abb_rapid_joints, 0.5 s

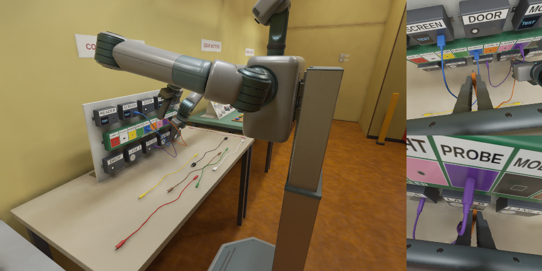R joints 94 29 -125 108 -133 57 -81, 673 -153 75, 50 0 -87, 0 -100 0, 10. L joints 106 21 -103 123 -111 83 -75, 580 37 280, 50 1 -87, 1 -100 0, 10. Torso joints 780. Base. Camera -108 846 564, 45 -82 -35, -88 -48 1
T_ROB_R: MoveAbsJ [94.0,29.4,-124.5,107.7,-132.8,57.3,-81.3], vmax, fine, tool0;
T_ROB_R: g_MoveTo 10.1;
T_ROB_L: MoveAbsJ [105.9,21.2,-102.9,123.2,-111.1,82.9,-74.8], vmax, fine, tool0;
T_ROB_L: g_MoveTo 10.1;
Set_torso [780.5];
Set_base [0.0,0.0,0.0];

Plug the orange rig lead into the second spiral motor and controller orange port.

T_ROB_R: MoveAbsJ [93.7,28.5,-124.4,103.6,-131.2,55.2,-84.0], vmax, fine, tool0;
T_ROB_R: g_MoveTo 0.1;
T_ROB_L: MoveAbsJ [105.7,21.3,-103.0,122.6,-111.1,82.6,-75.4], vmax, fine, tool0;
T_ROB_L: g_MoveTo 0.0;
Set_base [-0.4,0.0,0.0];
